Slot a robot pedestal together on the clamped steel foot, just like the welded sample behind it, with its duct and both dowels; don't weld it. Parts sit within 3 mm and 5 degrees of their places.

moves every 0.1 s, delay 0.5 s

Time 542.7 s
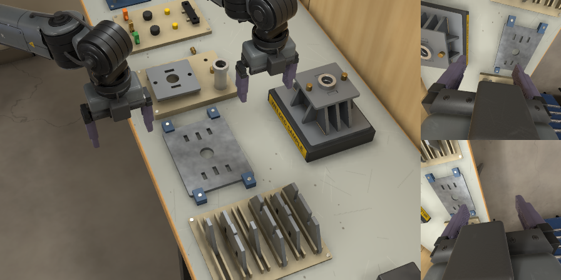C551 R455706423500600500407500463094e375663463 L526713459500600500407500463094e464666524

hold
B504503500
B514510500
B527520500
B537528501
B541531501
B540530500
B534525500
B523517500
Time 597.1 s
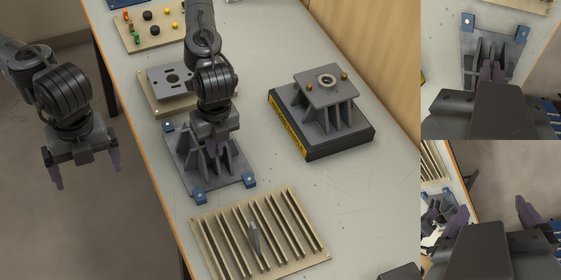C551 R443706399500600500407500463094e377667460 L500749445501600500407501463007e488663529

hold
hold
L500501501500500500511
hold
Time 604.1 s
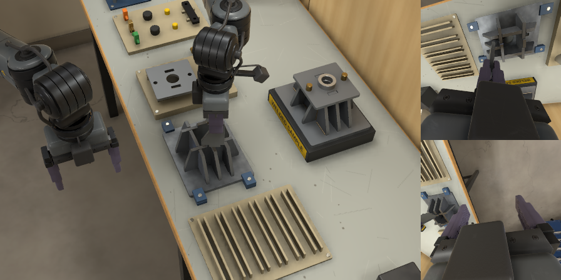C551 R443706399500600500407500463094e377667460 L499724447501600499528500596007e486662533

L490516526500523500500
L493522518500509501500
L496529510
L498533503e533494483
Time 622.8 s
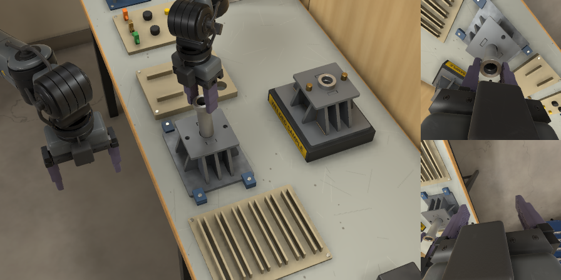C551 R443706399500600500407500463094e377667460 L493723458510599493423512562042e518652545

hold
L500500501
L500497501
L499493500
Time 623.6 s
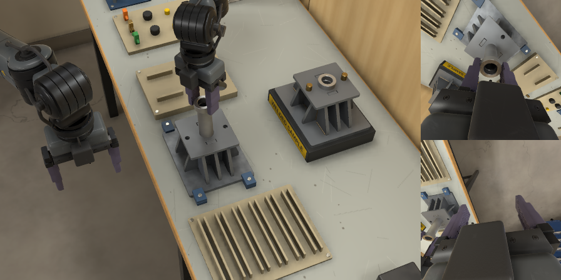C551 R443706399500600500407500463094e377667460 L494723457506600497422506562042e505655547

hold
hold
hold
hold
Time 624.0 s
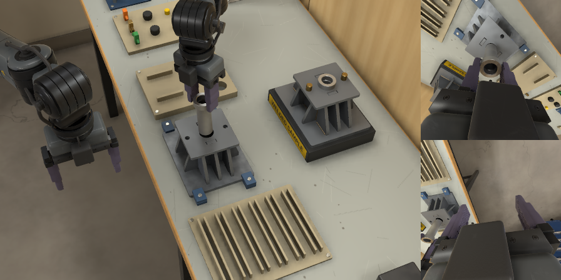C551 R443706399500600500407500463094e377667460 L494720457509599493422512562042e516653546

hold
L499502500
L499504499501500499500
L499504499
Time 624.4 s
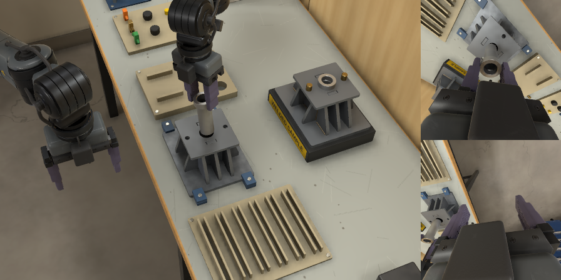C551 R443706399500600500407500463094e377667460 L494720457509599492422512562042e517652546

L499503500
L498502502
L498501502
L500501498502500502500
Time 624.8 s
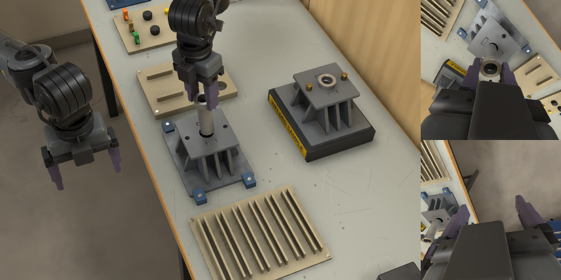C551 R443706399500600500407500463094e377667460 L494721458510599493422512562042e518653545

L503503497504500505500
L500503500
L500503502
hold
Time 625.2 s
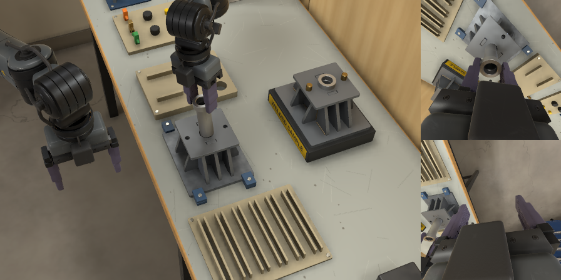C551 R443706399500600500407500463094e377667460 L493723458510599493422512562042e520652544

hold
L499500501
L499497501
L500494500
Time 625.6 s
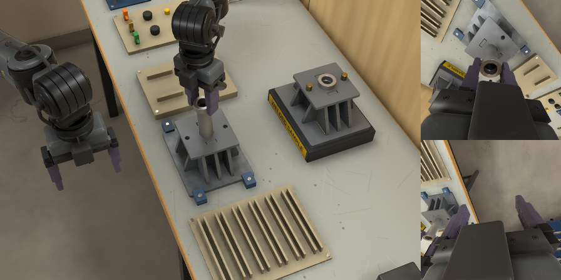C551 R443706399500600500407500463094e377667460 L494723457507600496422508562042e507654547

L499492500
L499494499498500498500
L500497500496499496500
L502499502497499496500
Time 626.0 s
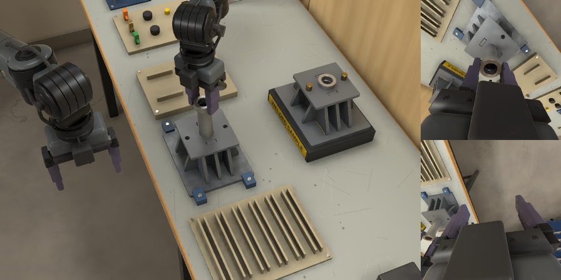C551 R443706399500600500407500463094e377667460 L494723457507600497422507562042e507655547

L500499502499500499500
L498499500
hold
hold
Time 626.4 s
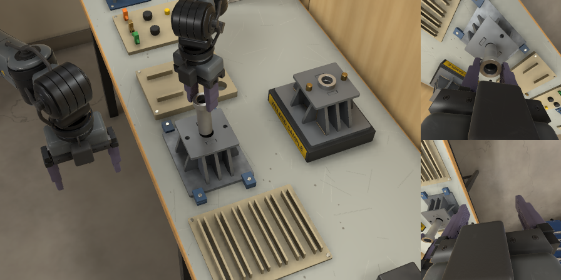C551 R443706399500600500407500463094e377667460 L493720457509599494422511561042e515653546

L501502499500501500500
L500504499501501500500
L500504500
L500503500
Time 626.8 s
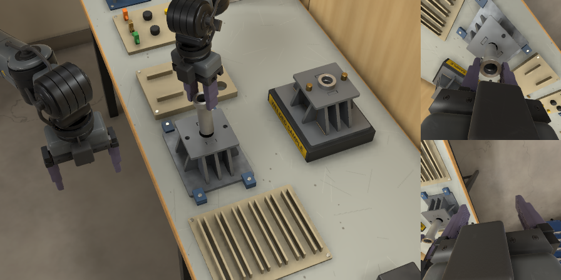C551 R442706399500600500407500463094e377667460 L493720458510599493422512561042e518652546

L499502502
L497501502
L499501498502500502500
L503503497503500504500
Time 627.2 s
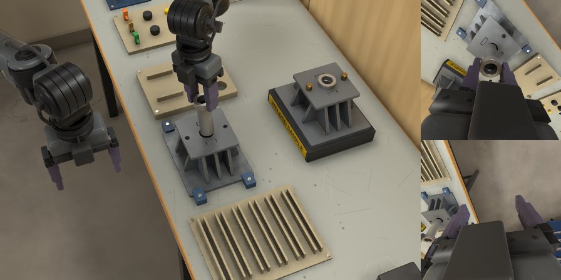C551 R443706399500600500407500463094e377667460 L493722457510599494422511562042e517653545

L501503500503500504500
hold
hold
hold
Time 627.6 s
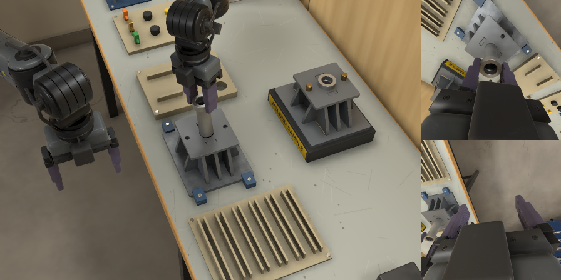C551 R443706399500600500407500463094e377667460 L493723458510599494423511562042e515654545

L499500501
L499497501
L499494501
L500492500499500499500
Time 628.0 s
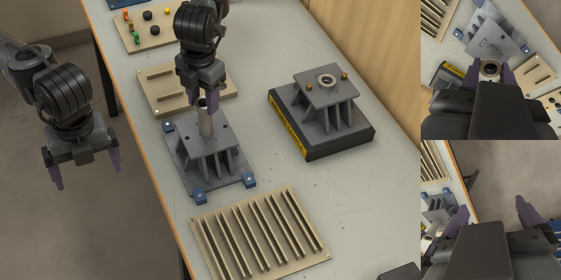C551 R443706399500600500407500463094e377667460 L494723457506600497422507562042e506655547

L499494499497500498500
L500497500496500496500
L502499502497499497500
hold
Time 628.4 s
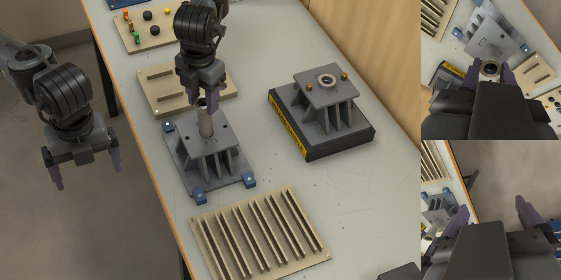C551 R443706399500600500407500463094e377667460 L494722457506600498422506562042e505655547

L498499500500500500500
hold
hold
hold
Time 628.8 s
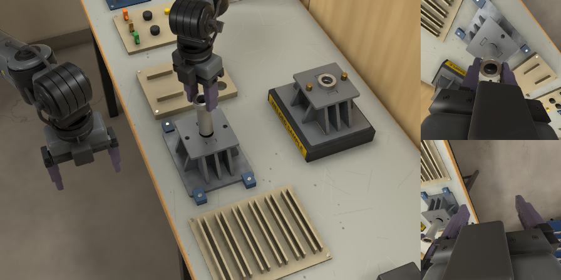C551 R443706399500600500407500463094e377667460 L494720457510599493422512561042e517653546

hold
L500502500500501500500
L499505500
L499505500
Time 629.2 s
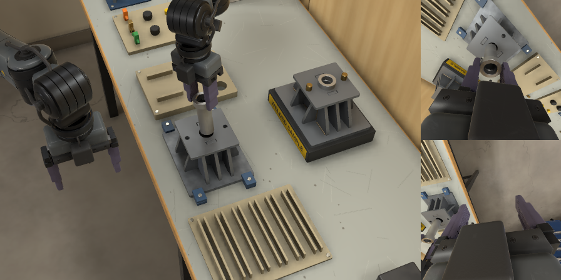C551 R443706399500600500407500463094e377667460 L494720457510599493422512561042e517653546

L500503500501500500500
L498501502
L496500502
L500501498501500502500
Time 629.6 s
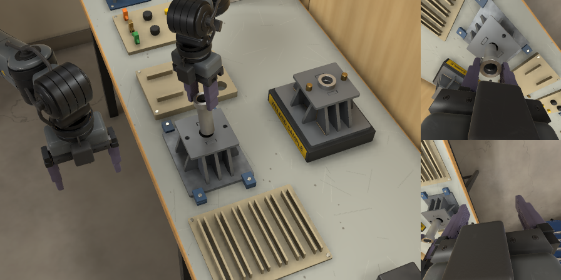C551 R443706399500600500407500463094e377667460 L493722458510599493422512562042e518653545

L503503497503500505500
L500503501503500504500
L500504502
hold
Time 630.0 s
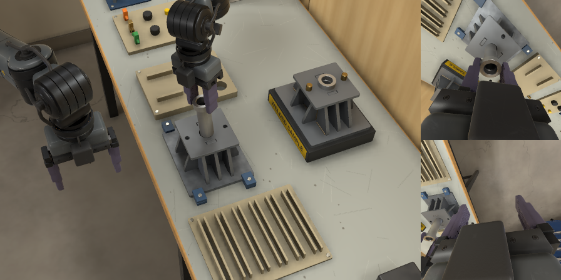C551 R443706399500600500407500463094e377667460 L493723458510599494422512562042e519653544

hold
L499501502
L499498502
L499494501
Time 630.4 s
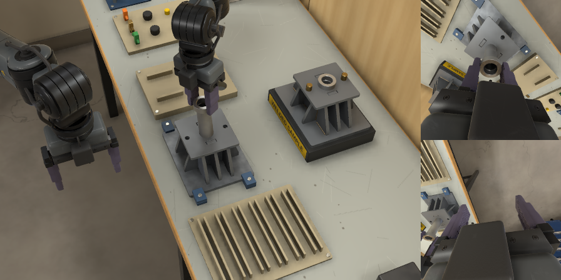C551 R443706399500600500407500463094e377667460 L494723457506600496422507563042e506655547

L500492500
L500493499498499498500
L499497500496499496500
L502499501
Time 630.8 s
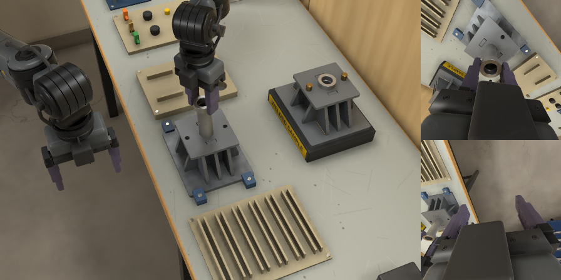C551 R443706399500600500407500463094e377667460 L494723457506600497422506563042e505655547

L501499501499500499500
hold
hold
hold
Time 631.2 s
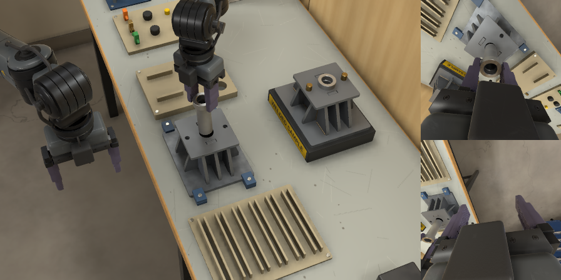C551 R442706399500600500407500463094e377667460 L493721457508600495422509562042e514653546

hold
hold
hold
L500500500
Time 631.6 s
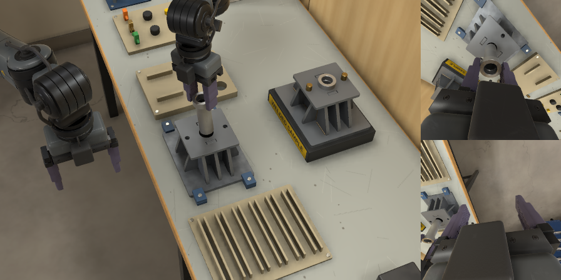C551 R443706399500600500407500463094e377667460 L493721458510599494422511562042e516653546

hold
hold
L500500500
L500502500
L500503500
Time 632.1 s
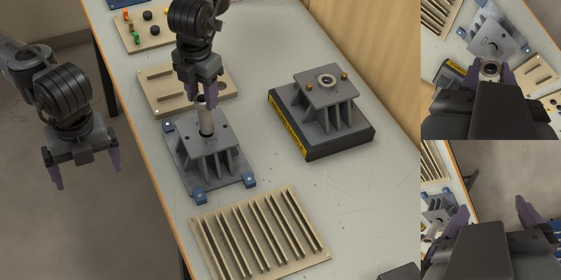C551 R443706399500600500407500463094e377667460 L493721458510599494422511562042e516653546

L500503500
hold
L500501500
hold
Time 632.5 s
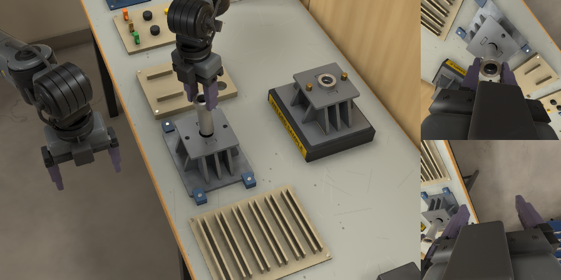C551 R443706399500600500407500463094e377667460 L493721458510599494422511562042e517653546

hold
hold
L499500500500501501500
L499500501
